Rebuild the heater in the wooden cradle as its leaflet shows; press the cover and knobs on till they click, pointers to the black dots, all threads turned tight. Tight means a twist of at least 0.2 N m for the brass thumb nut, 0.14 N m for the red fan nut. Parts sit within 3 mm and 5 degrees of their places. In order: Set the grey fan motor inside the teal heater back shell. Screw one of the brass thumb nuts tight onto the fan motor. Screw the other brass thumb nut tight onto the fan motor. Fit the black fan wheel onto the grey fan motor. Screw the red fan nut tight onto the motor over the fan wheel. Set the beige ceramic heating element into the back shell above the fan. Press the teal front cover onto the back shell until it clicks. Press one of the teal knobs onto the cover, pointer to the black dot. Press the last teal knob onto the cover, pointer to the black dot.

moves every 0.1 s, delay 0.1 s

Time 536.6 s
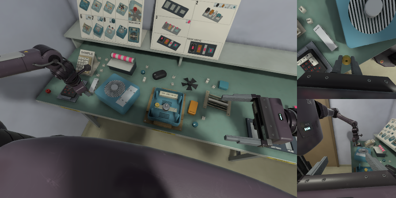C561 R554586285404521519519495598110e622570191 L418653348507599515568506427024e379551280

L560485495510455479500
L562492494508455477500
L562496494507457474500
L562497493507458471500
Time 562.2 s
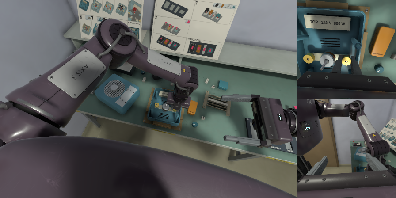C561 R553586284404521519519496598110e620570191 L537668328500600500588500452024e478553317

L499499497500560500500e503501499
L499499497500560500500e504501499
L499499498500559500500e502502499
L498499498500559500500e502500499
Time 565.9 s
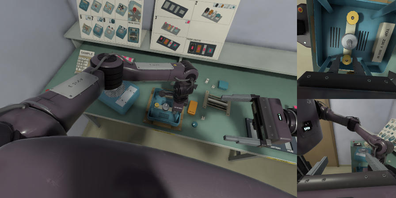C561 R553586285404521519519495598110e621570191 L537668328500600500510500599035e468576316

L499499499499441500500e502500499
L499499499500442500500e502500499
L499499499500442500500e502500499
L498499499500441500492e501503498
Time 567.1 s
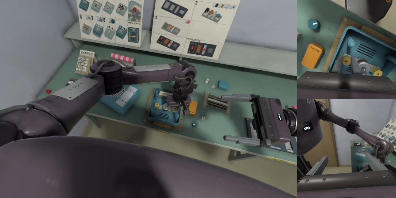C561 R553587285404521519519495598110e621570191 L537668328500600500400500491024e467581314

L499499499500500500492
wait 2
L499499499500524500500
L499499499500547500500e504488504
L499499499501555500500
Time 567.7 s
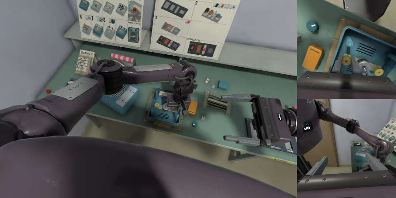C561 R553587285404521519519495598110e621570191 L537668328500600500401500516023e468578315

L499499499501555500500
L500499499500555500500e506486503
L500499499500556500500
L500499499500556500500
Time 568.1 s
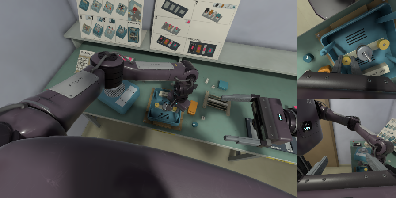C561 R553586285404521519519495598110e621570191 L537668328500600500446500584023e470572317

L500499499500555500500e507484502
L500499498500555500500
L500499498500555499500
L500499498500555499500e508483501
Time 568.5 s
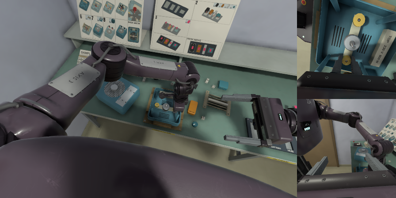C561 R553586285404521519519496598110e621570191 L537668328500600500528500596023e472565318

L500499498501556500500
L500499498501556500500
L500499498500555499500
L500499498500555499500
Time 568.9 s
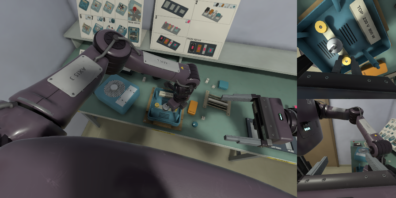C561 R553586284404521519519496598110e621570191 L537668328500600500586500552023e475559318

L499499498500556500500
L499499498500556500500e506492497
L499499498500555500500e502498498
L499499498500555500500e502502499
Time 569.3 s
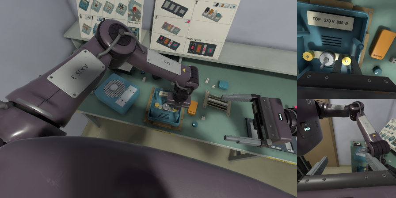C561 R553586284404521519519495598110e620570191 L537668328500600500592500460023e477554317

L499499498500555500500e500503499
L499499498500555500500e500503499
L499499498500555500500e502502499
L498500498500555500500e500502499
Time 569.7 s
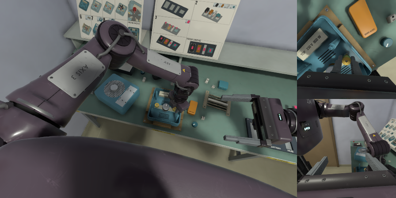C561 R553586284404521519519495598110e621570191 L537668328500600500531500405023e477554317

L498500498500552500500e502501499
L498499498500532500500
L498499498500511500500
hold
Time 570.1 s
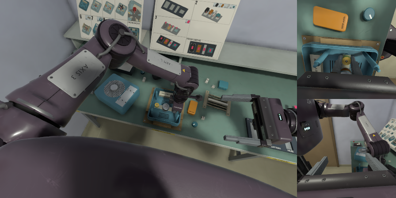C561 R553586284404521519519496598110e620570191 L537668328500600500472500404023e477553317

hold
L498499498500524500500e503501499
L498499498500545500500e502501499
L498499499500533500500
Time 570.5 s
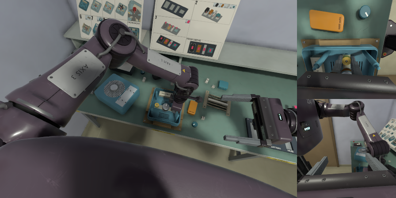C561 R553586284404521519519495598110e620570191 L537668328500600500457500410023e478554317

L498499499500512500500
hold
hold
L499499499500501500513
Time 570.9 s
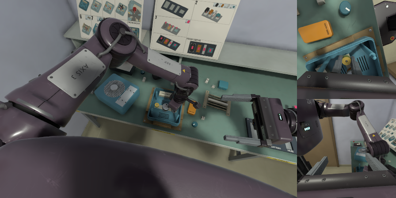C561 R553586284404521519519495598110e620570191 L537668328500600500433500426023e478553317

hold
hold
hold
hold
hold
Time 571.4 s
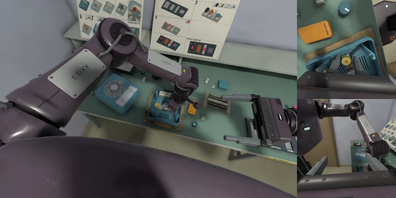C561 R553586285404521519519495598110e621570191 L537668328500600500433500426037e478553317

L498492500
L498478500
L500468504503496495500
L503464510509489487500
L504464517513484479500
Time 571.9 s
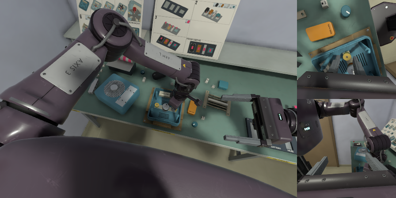C561 R553586285404521519519495598110e620570191 L538658330506600504436507423037e469545321

L506468523515482474500
L507474528514481471512
L509479532512482469500
L508485530509485472500
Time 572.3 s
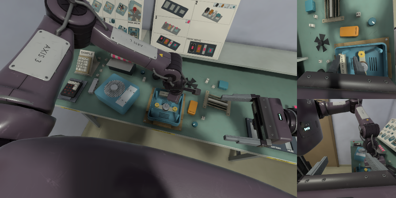C561 R553586285404521519519495598110e621570191 L541646339535590527464540415037e453543324

L504491523507489479500
L502495514504493487500
L500498505
L499499501
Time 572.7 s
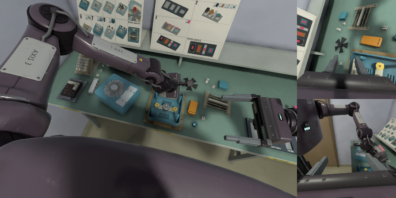C561 R553586284404521519519495598110e621570191 L544641349555571544496555417049e441549324

hold
hold
hold
hold
B503503495
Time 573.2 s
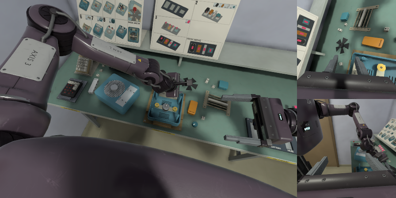C561 R553586285404521519519495598110e621570191 L543641350555571544496555417049e441549324

B512511482
B523521465
L497501503500500499500 B534529450
B540533442
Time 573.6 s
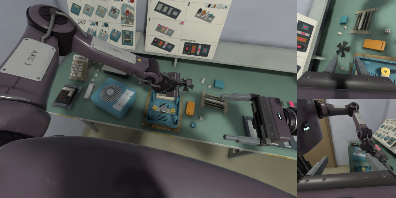C560 R553586286404521519519495598110e621569194 L543641351555570545496556417049e440549326

B540534441
B535530448
B526522461
B514512478
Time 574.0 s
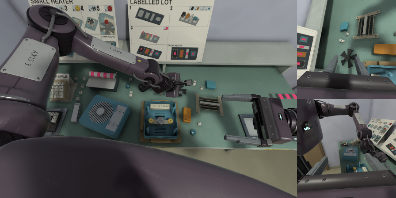C561 R554586284404522519519496598110e622570188 L544642349556571544496555417049e442549322

hold
hold
hold
hold
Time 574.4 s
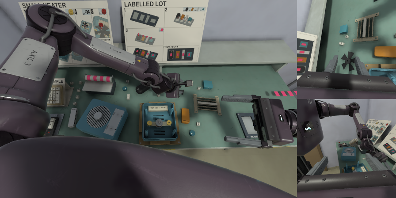C561 R553586284404521519519495598110e620570191 L543641350555570545496556417049e440549325

hold
hold
hold
hold
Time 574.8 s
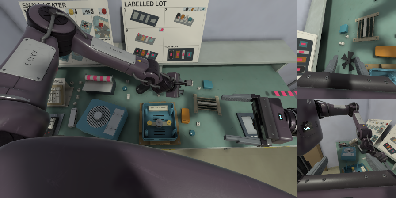C561 R553586284404521519519496598110e621570190 L543641349555571544496555417049e441549324

hold
hold
L499507506493497499500
L499516514486493497500
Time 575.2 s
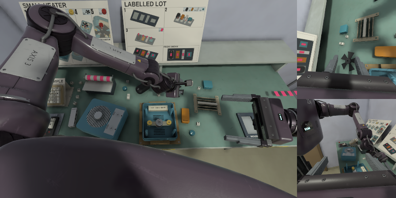C561 R553586285404521519519495598110e621570191 L543642351555572543498552415049e441550324

L500524521479489494500
L502528525475487491500
L502530526474487488500
L503528524476487486500
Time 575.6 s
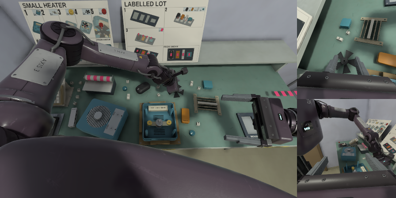C561 R553586285404521519519495598110e621570191 L545653360557577528516523404049e442558324

L501524516484491489500
L500518507493495494500
L499508501498498498500
L499502499
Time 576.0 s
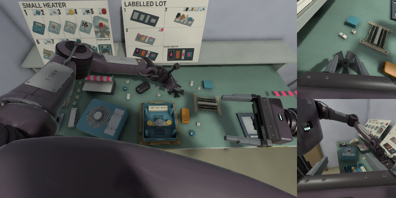C561 R553586284404521519519495598110e621570190 L545663366564574519529500404049e444570321

hold
hold
L499508500500501500500
L499517501
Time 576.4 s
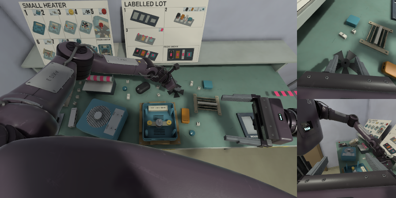C561 R553586284404521519519495598110e621570191 L546665366564574519529500404049e445571321

L499519500
L499514500
L499510499
L498505500
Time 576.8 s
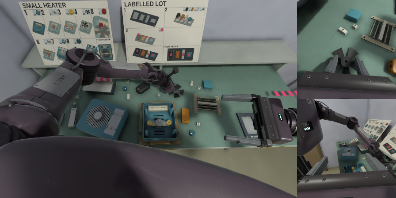C561 R553586284404521519519495598110e621570191 L546672366564574519528500404049e448576319

L499502499
L499500499
hold
L499499499500500500460
L499499499500500500460
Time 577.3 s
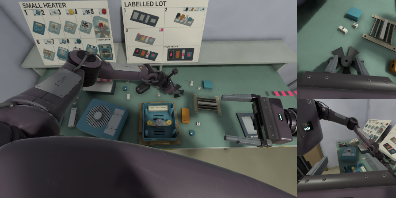C561 R553586284404521519519495598110e621570191 L546673366564574519528500404048e449576319

L499499499500500500460
L499499500500500500460
L499499500500500499470
hold
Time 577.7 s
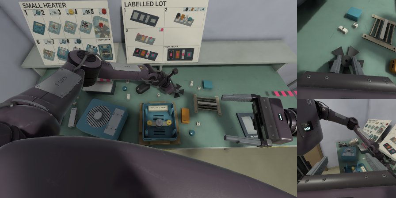C561 R553586284404521519519495598110e621570191 L546672367564574519528500404030e449576319

hold
hold
L498486497
L497470495
L495454492500498500500
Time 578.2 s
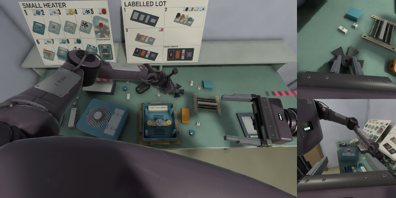C561 R553586284404521519519495598110e621570191 L545670366565574519528499404030e447575320

L493447485500495500500
L491445479500493500500
L490449475500493500500e474472501
L490465474500495500500
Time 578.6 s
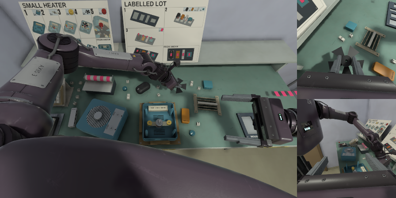C561 R553586284404521519519495598110e621570191 L542646359563574525536500407030e432560322

L491483477499497500500
L495494486
hold
hold
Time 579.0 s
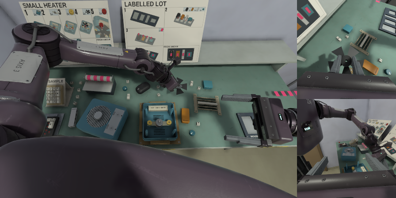C561 R553586285404521519519495598110e621570191 L540639352562574526540499408030e428557322

hold
B499500500
B492503500
B478507501
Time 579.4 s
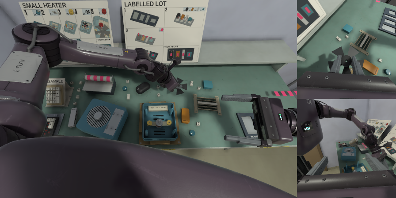C561 R553586284404521519519496598110e620570190 L540639351562574526540499408030e427557320

B464512501
B454515501
L496496495 B450516501
B452515502
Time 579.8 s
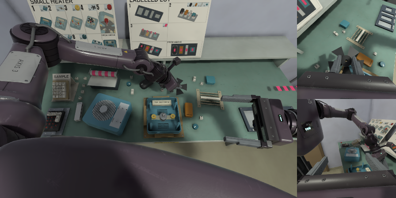C561 R553586283404521519519495598110e618570187 L539639350562574526540499408030e425557318

B461513501
B475508501
B491503500
hold
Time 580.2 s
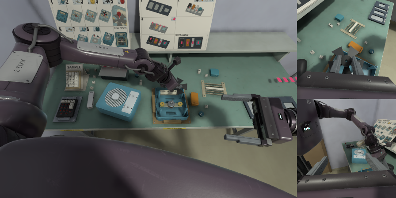C560 R554586286404521519519495598110e623570194 L541639353562574527540500408030e430558324

hold
hold
hold
hold
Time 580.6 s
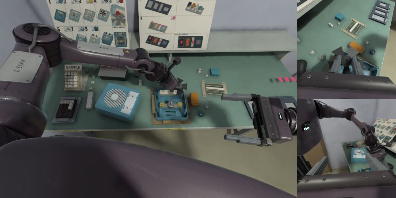C561 R553586284404521519519496598110e620570190 L540639351562574526540499408030e427557320

hold
hold
hold
hold
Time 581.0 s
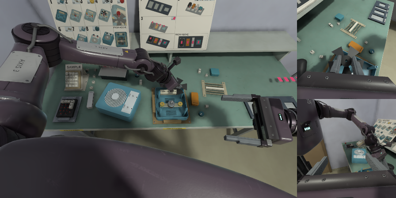C561 R554586285404521519519495598110e621570191 L540639352562574526540499408030e428557322

L492502483500495500500
L485506467500490500500
L484512464500491500500
L488517471500494500500
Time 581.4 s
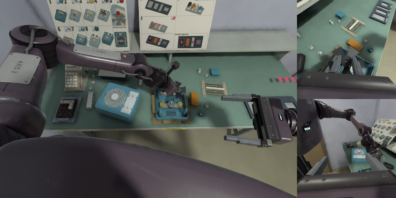C561 R553586284404521519519495598110e621570191 L536641343559574532548499412030e424560320

L494515483
L498509495500499499500
hold
L498500499500500500500
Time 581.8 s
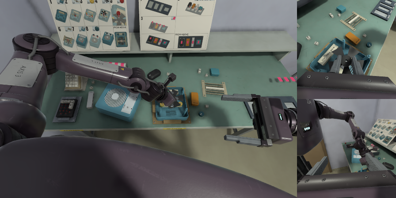C561 R554586285404521519519496598110e621570191 L534647337558574534552499414030e423563319

hold
hold
L499506499500500501500
L498513499501500501500
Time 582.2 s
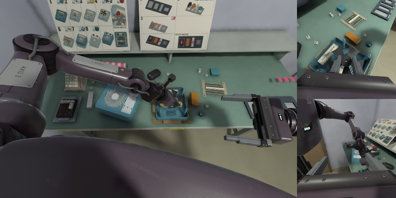C561 R553586285404521519519495598110e621570191 L534647337558574534552499414030e423563319

L498512498501500501500
L499506499
L499504499
L498503499
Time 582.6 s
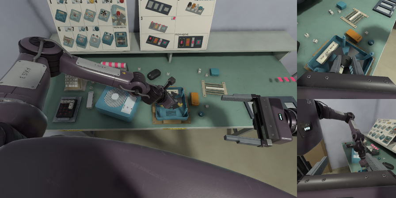C561 R553586285404521519519495598110e621570191 L534651337557575535552501414030e425565319

L498502499
hold
hold
L499499499
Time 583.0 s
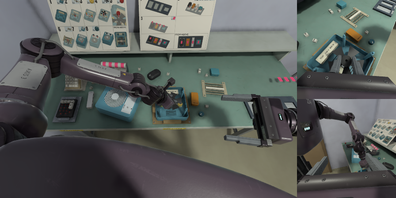C561 R553586285404521519519495598110e621570191 L534653337557575535552500414030e425566319

L499500499
L499504499
L499509499
L499511499
L499511499
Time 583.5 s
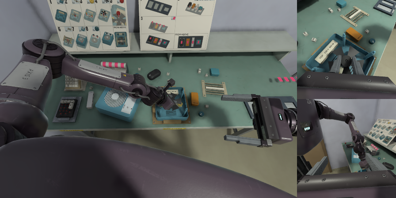C561 R553586285404521519519495598110e621570191 L534655337557575535552501414030e426567319

L499508499
L499504500500500500514
hold
hold
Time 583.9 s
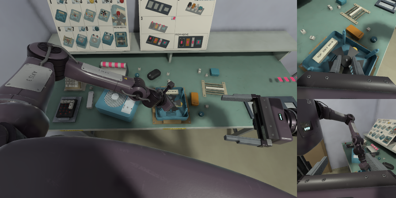C561 R553586285404521519519495598110e621570191 L534659337557575535552500414030e427569319

hold
hold
L499500499
hold
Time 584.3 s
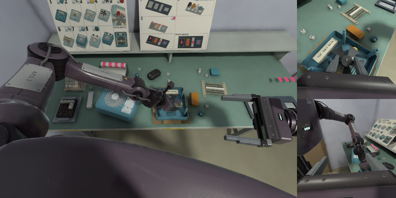C561 R553586285404521519519495598110e621570191 L534659337556575535552501414044e427569319

hold
L497485499e497490502
L493471499500499500500e491482502
L476467502501495503500
L456472504501490506500
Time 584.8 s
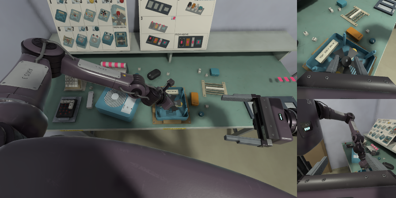C561 R553586284404521519519496598110e621570191 L531651336555575535553501415044e422563319

L443482505502488506500
L436493505503488507500
L434499505503488507500
L433500505503488506500e461491473
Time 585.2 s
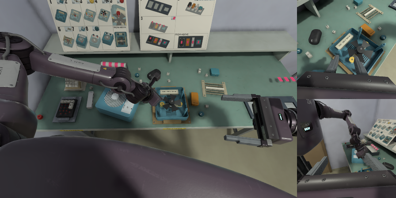C561 R553586285404521519519495598110e621570191 L510644339543578545565508424044e409558314

L433500505504488506500e461490470
L434500505504488506500
L435500504505488505500
L435500504505488505500
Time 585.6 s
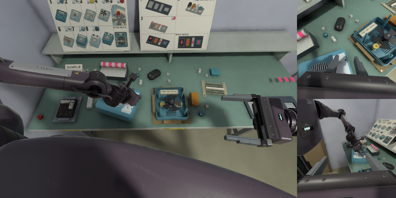C561 R554586285404521519519495598110e621570191 L478644341525578557577519440044e387555295

L434500504506488504500
L434500503507488504500
L434499501507488504500
L436499500505489503500
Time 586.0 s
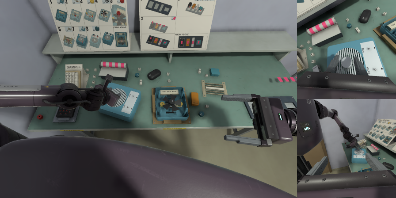C561 R554586285404521519519495598110e622570191 L449645343508574567585529457044e376553272

L437500496498491500500
Re501499501 L438501491491492497500e492486451
L438502487487492495500
L438502484485492494500
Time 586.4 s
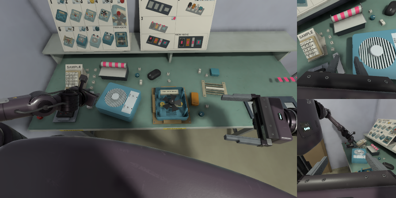C561 R554586285404521519519495598110e622569192 L421645341500578562591526467044e372548251

L439501484485492495500
L439502483485491496500e501498482
L440502483485491496500e501500490
L440501483486491496500e500499498
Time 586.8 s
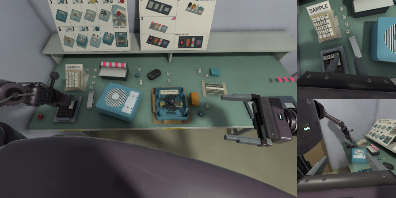C561 R554586285404521519519495598110e622569192 L397646335500589546596513474044e373546242

Re500502500 L439501482486491497500e499499504
L439502483486491498500e499498512
L441506482485491498500e499502522
L442511484485491498500e498504530
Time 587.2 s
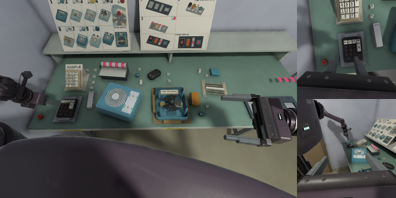C561 R554586285404521519519496598110e622569192 L371647327500597526599503486044e373545243

L450525485485491499500
L459536488487491500500
L473536491491494501500
L486527495496498502500
